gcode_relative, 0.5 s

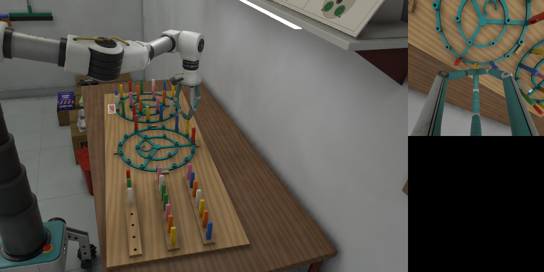R 693 15 110, -1 -2 -100, -5 100 -2, 0, tips 0 -6 199, 5 3 199, -6 3 199. Base. Camera 436 -1111 769, 24 81 -54, 97 -24 7

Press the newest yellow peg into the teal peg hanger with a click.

G91 G1 X-0.9 Y0.6 Z-21.8
M100 (index) -1.0 -0.5 -0.9
M100 (base) 0.3 -0.1 0.0
